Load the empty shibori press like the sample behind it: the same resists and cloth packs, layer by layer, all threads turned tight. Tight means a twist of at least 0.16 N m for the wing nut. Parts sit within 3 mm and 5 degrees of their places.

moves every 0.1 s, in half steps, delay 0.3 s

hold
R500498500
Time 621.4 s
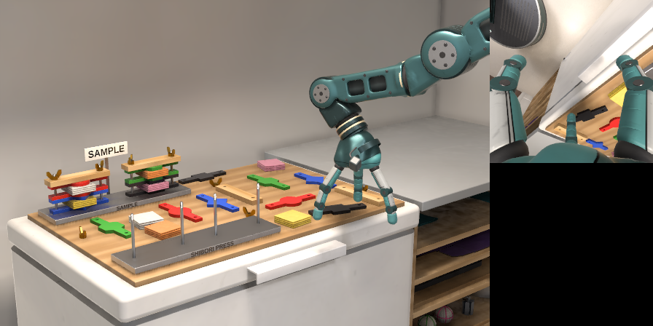C516 R556632638500600500424500565148t500416653i573542653m427542653e594550616

R498496501
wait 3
R502498500
R502490500e500490500
R500480500e498476501
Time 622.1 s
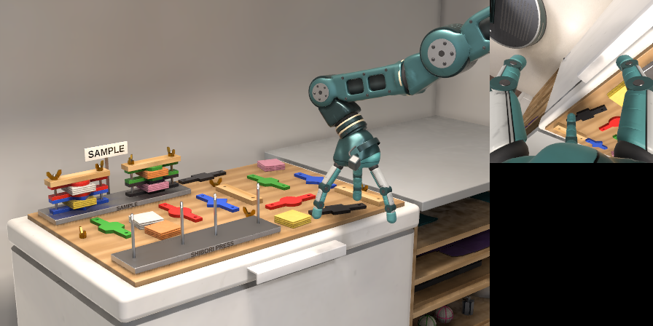C516 R556632638500600500424500565148t500416653i573542653m427542653e594549616

R498476500e498472501
R500486498e500486500
Re500496500
hold
hold
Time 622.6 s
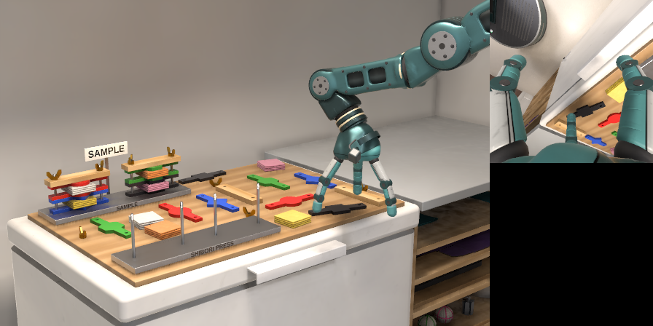C516 R556628638500600500424500565148t500416653i573542653m427542653e594545616

hold
R500500502502502500500t500504500i496498500m504498500
R497500505504508501500t500510500i492495500m508495500
R489500514509520504500t500512500i490494500m510494500
R480498524515532508500t500510500i491495500m509495500
R478496532516546510500t500507500i491495500m509495500
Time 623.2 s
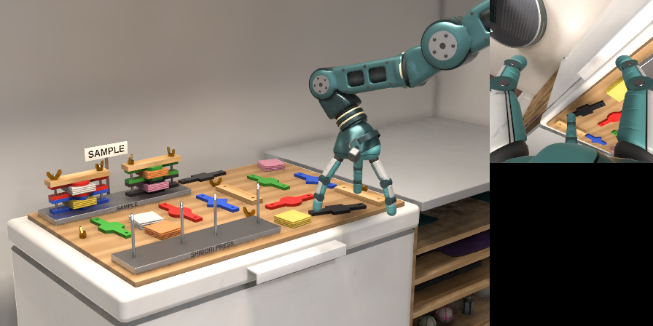C516 R556628638500600501425499567142t500420653i569540653m431540653e594546616

R476494533518556512500t500505500i491495500m509495500
R480490530516560512500t500505500i491495500m509495500
R483486527512562511500t500506500i491495500m509495500
R487482521508562510500t500507500i490495500m510495500
R490482514504562509500t500508500i491495500m509495500
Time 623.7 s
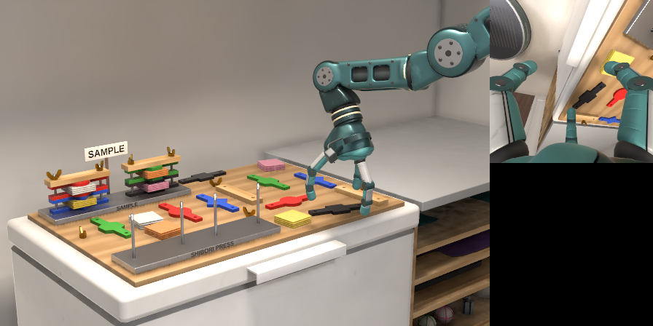C516 R550627645495599515455484588114t500433653i556532653m444532653e597549616

R496480507500562508500t500508500i496498500m504498500
R498478500496562507500t500508500i497498500m503498500
R501474494490560508500t500508500
R503474486486558507500t500501500i492495499m508495499
R505472481484554506500t500500499i499499500m501499500
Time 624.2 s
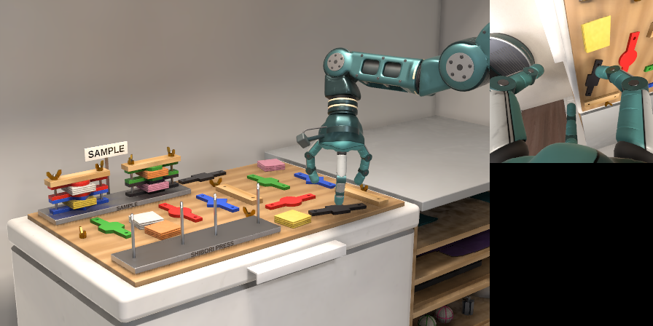C516 R548621649499598521516479597089t500445653i545526653m455526653e604556615

R504472476481552504500t500503499i497498499m503498499
R504474476481544504500t500503500i503502500m497502500
R503478478483536504500i502501500m498501500
R504486484487522501500
R502492492494510501500
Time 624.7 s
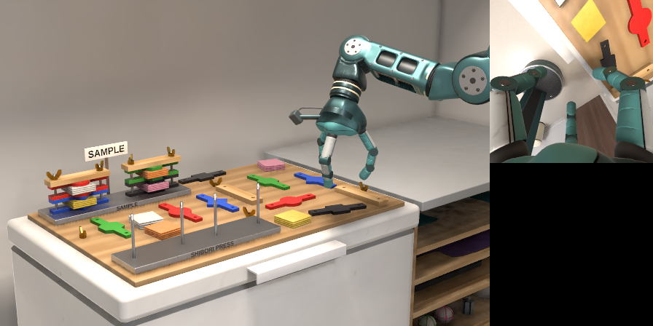C516 R549614644501600506560495580079t500450652i540523652m460523652e610562613

R501496496
R500500498500502500500
hold
hold
B500500501
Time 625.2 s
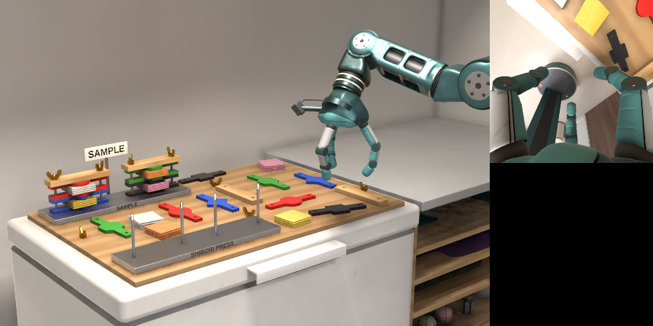C516 R549612642500600500568500573081t500450653i542524652m458524652e611563613

B503500507
B509500519
B515500533
R494502501 B521501546
B526501557
B531502566
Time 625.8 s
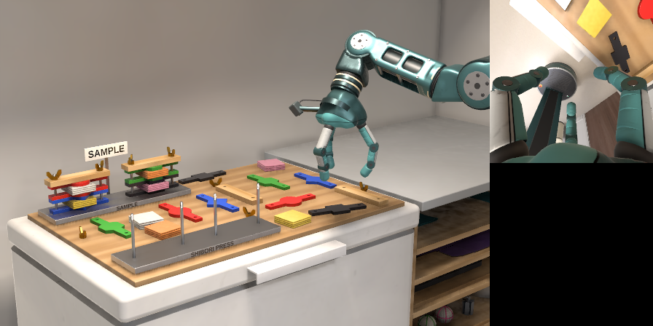C516 R547612640500600500567500574081t500450653i542524652m458524652e609563612

B534502572
R499500498500498500500 B536503577
B536503578
B535503577
B533502571
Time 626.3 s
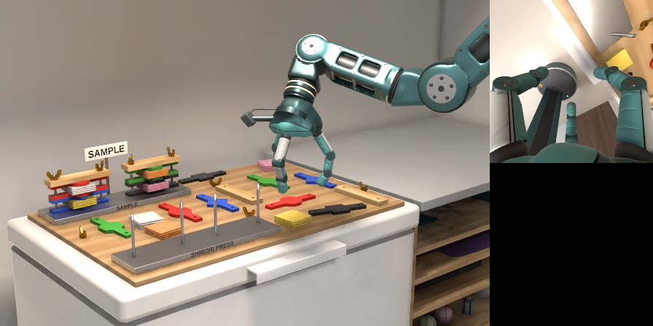C516 R518612617500600500547500588081t500450653i542524652m458524652e583563604

R502500499 B531502566
B528502559
B523501549
B517501535
R503498503 B510501523
